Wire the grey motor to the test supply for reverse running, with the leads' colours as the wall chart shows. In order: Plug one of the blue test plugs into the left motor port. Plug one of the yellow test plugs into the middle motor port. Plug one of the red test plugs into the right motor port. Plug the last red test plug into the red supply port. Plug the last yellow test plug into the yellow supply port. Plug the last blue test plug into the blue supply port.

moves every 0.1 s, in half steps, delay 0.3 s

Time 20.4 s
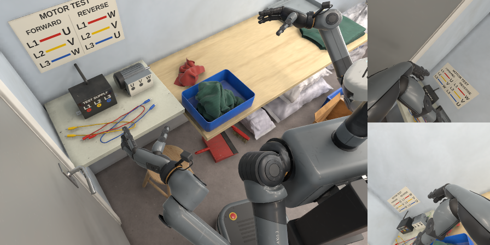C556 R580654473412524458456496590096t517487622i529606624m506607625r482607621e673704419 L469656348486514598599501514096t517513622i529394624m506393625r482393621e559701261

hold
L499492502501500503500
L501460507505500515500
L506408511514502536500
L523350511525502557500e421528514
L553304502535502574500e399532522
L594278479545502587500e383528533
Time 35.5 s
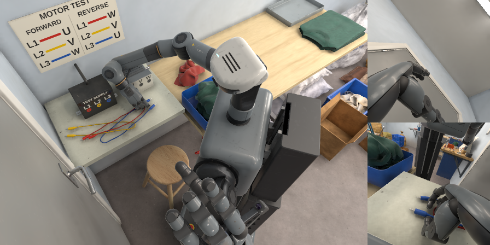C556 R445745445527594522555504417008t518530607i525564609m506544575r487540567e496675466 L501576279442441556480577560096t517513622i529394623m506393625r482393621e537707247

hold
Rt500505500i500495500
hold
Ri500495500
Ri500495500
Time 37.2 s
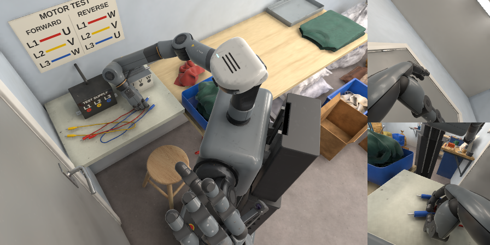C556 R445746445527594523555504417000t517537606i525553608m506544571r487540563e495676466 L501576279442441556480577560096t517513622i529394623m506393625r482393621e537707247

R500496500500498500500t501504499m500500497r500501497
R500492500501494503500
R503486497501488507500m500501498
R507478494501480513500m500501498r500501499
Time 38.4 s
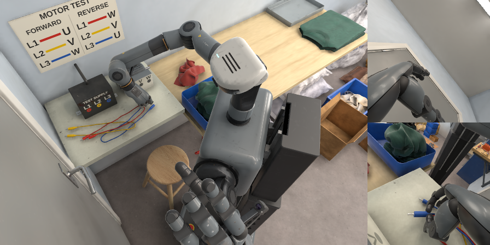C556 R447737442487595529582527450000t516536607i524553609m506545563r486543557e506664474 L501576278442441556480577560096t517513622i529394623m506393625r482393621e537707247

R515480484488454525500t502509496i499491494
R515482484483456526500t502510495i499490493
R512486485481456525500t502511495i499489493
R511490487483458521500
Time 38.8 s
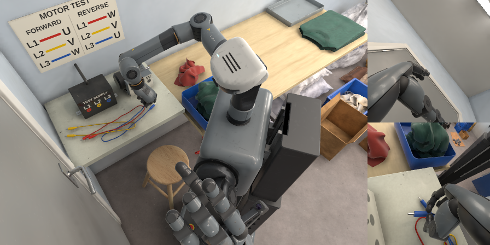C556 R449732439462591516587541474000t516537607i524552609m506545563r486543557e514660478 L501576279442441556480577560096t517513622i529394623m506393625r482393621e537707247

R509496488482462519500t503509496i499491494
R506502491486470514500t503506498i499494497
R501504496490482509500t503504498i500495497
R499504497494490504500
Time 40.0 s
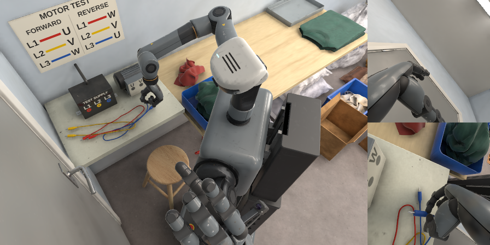C556 R452729432441577474579562505000t516537608i524552610m506545565r487542558e531657483 L501576279442441556480577560096t517513622i529394623m506393625r482393621e537707247

R469516539491498494500
R469520541493498495500r500500501
R470518538495498496500
R475512531m500500501
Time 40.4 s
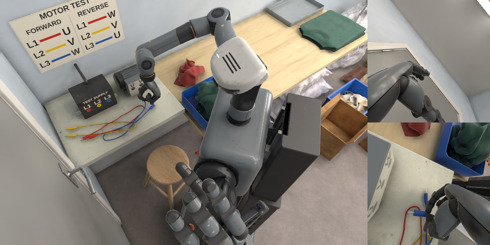C556 R448731438444577471580560504000t516537608i524552610m506544566r487542558e530659483 L501576278442441556480577560096t517513622i529394623m506393625r482393621e537707247

R482508523498500499500r500499501
R489502517
R490500513
R491498512
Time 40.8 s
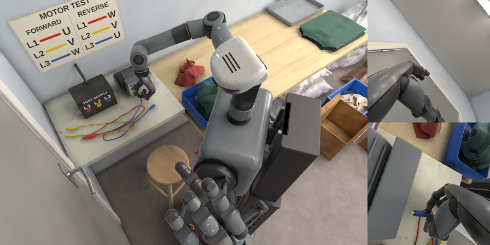C556 R441735446447578466582558503000t516537608i524552610m506544566r487542559e526662482 L501576279442441556480577560096t517513622i529394623m506393625r482393621e537707247

R494500509r500501499
R494498509t502505497
Rt502506497i499494496m500501499
Rt502507497i499493496m500501498r500500498
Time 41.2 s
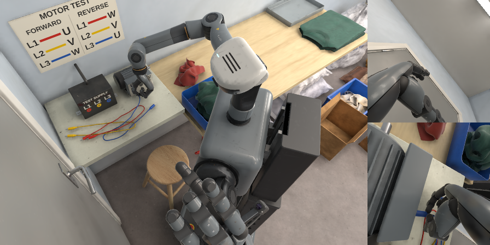C556 R439735449447577466582557502000t516537608i524552610m506544567r487541560e525663482 L501576278442441556480577560096t517513622i529394623m506393625r482393621e537707247

Rt503506497i500494496
Rt503505498i500495497m500499500r500499500
R497500503m500499502r500500502
R492500510m500499503r500500503
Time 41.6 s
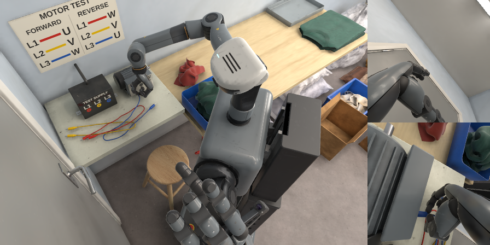C556 R439735450447577466582557502000t515537608i524552610m506545566r487542559e525663482 L501576278442441556480577560096t517513622i529394623m506393625r482393621e537707247

R488500519m500500503r500500503
R484500524
R481500525i500493496
R480500529t503505497
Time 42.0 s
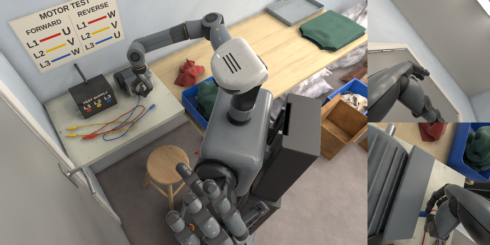C556 R438735450447577466582557502000t515537608i524552610m506544568r487542560e525663482 L501576278442441556480577560096t517513622i529394623m506393625r482393621e537707247

R480502529
R485502522t505507497i499491495m500500499r500500499
R489502517
R498502506t507507496i499490493m500500498r500500498e504490500
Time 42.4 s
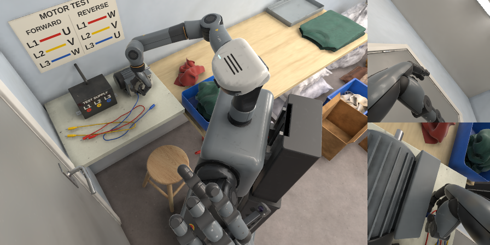C556 R437735453447577465582557503000t512538608i524553610m506544569r487541561e523664481 L502576277442441556480577560096t517513622i529394623m506393625r482393621e537707247

R504502495
R507502492t507509495i499489493m500500498r500501498
R507500492500500500500
Rt505508496i499491495m500501498r500501498
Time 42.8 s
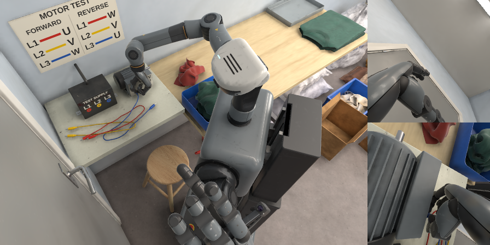C556 R437735453447577466582558503000t512538608i524553610m506544567r487542560e523663481 L501576278442441556480577560096t517513622i529394623m506393625r482393621e538707247

Rt504506497i499494496m500501498
Rt503507497i499493496m500501498r500500498
Rt503508496i499492495
Rt503507497i500494496
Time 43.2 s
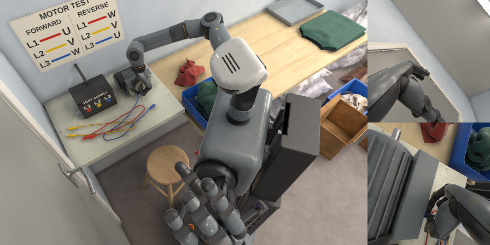C556 R437735452446577466582558502000t515537608i524552610m506545565r486543558e524663482 L501576279442441556480577560096t517513622i529394623m506393625r482393621e538707247

Rt503503498i500498497m500499502r500499502
Rt502497499i500506499m500500506r500499505
Rt502493499i501511499m500498508r500500507
Rt501493500i501511500m500499508r500500507
Rt501494501r500499505
Rm500501503r500498503
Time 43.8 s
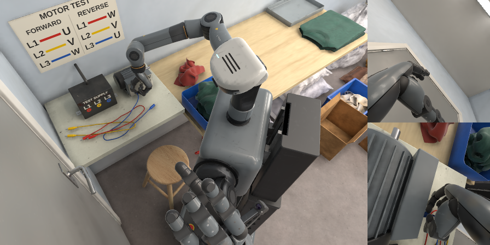C556 R437735452447577466582558502000t516536608i524553609m506544566r487542559e524663482 L501576278442441556480577560096t517513622i529394623m506393625r482393621e538707247

Rt500499500
Rm500500501r500500501
Rt500501499
Rt500501500
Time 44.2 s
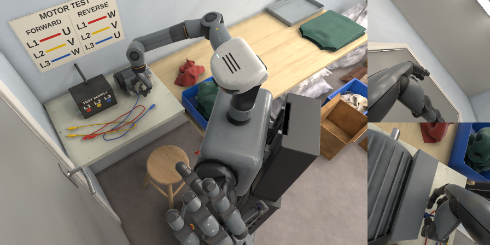C556 R438735452447577466582558502009t518528608i525564609m506544575r487540566e524663482 L501576279442441556480577560096t517513622i529394623m506393625r482393621e538707247

R504496500
R508488501500498500500
R513474499504492500500
R513460490510486497500
R497454475516474493500
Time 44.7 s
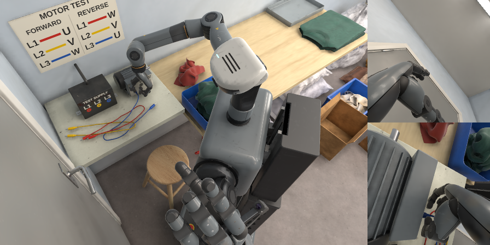C556 R438734452447577466582558502008t518529608i525564609m506544575r487540567e525662482 L501576279442441556480577560096t517513622i529394623m506393625r482393621e538707247

R474456457522464494500
R446468440528456494500
R429482431532454495500
R419492429532452500500
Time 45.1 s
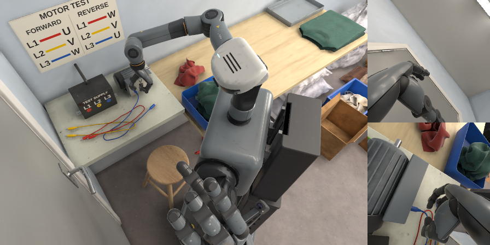C556 R439726448454582466582554520008t518529608i526564609m506544575r487540567e523659481 L501576279442441556480577560096t517513622i529394623m506393625r482393621e538707247

R419498429532452502500
R420504430532452506500
R420508431530452510500
R417512433530450512500
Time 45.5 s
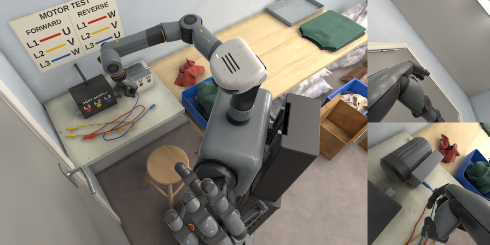C556 R423722434467590472569543558008t518529608i526564609m506544575r487540567e502659472 L501576278442441556480577560096t517513622i529394623m506393625r482393621e538707247

R419516433531450514500
R421522434528452517500
R422524437524452520500
R425530440523452522500
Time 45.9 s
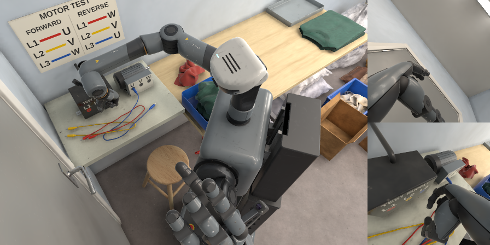C556 R405724420471594482539529587008t518529608i526564609m506544575r487540567e483658455 L501576278442441556480577560096t517513622i529394623m506393625r482393621e538707247

R429534446519456523500
R440538455514466519500
R455538467509476514500
R473532481504486510500
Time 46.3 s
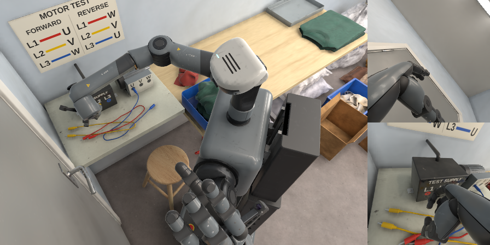C556 R388730407464592488503514599008t517529608i526564609m506544575r487540567e474659439 L501576278442441556480577560096t517513622i529394623m506393625r482393621e538707247

R488520491500494504500
R496510499
hold
hold
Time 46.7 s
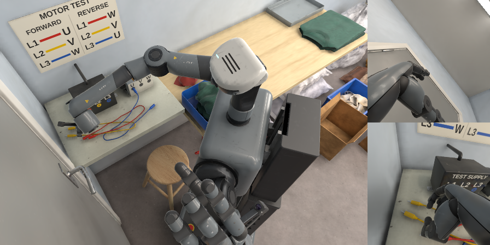C556 R379737401458590488486507599008t517529608i526564609m506544575r487540567e471664429 L501576278442441556480577560096t517513622i529394623m506393625r482393621e538707247

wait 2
R494502498
R486506497
R477514493503500499500
R471522491
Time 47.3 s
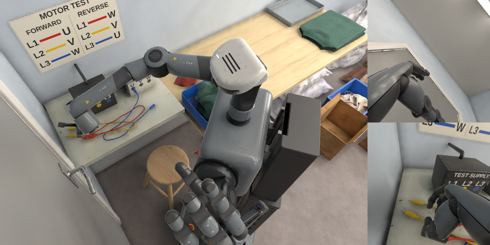C556 R379738401458590487486507599008t517529608i526564609m506544575r487540567e471664429 L501576278442441556480577560096t517513622i529394623m506393625r482393621e538707247

R478528491501500498500
R486528497
R494524500
R497518501
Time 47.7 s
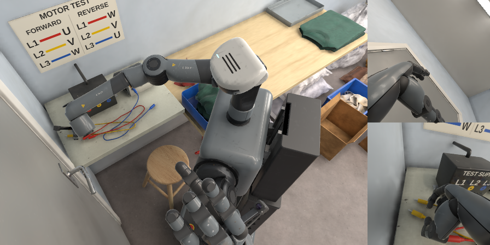C556 R374741399459590488486507599008t517529608i526564609m506544575r487540567e470668422 L501576278442441556480577560096t517513622i529394623m506393625r482393621e538707247

R500512500
R500506500
hold
hold
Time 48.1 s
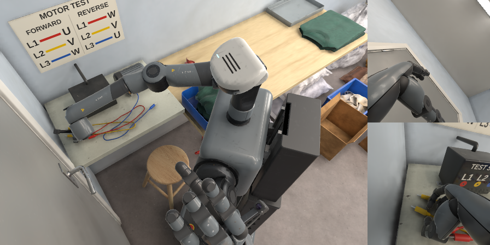C556 R372746399459590488486507599008t517529608i525564609m506544575r487540567e470672418 L501576279442441556480577560096t517513622i529394623m506393625r482393621e538707247

hold
Rt500503500i500495500
hold
Ri499495500
Rt499502500i499495500
Ri499495500
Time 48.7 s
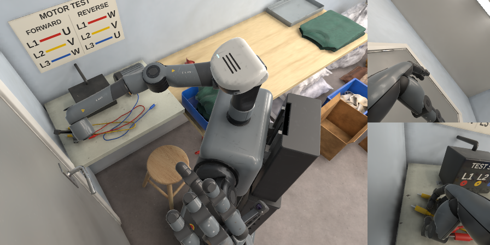C556 R372746399459590488486507599007t518530607i525563609m506544575r487540567e470672417 L501576278442441556480577560096t517513622i529394623m506393625r482393621e538707247

Rt499502501i499495500
Rt499503501i499495500
Rt500499501i500499500
R499504502t500502499i500497498m500500499r500500499
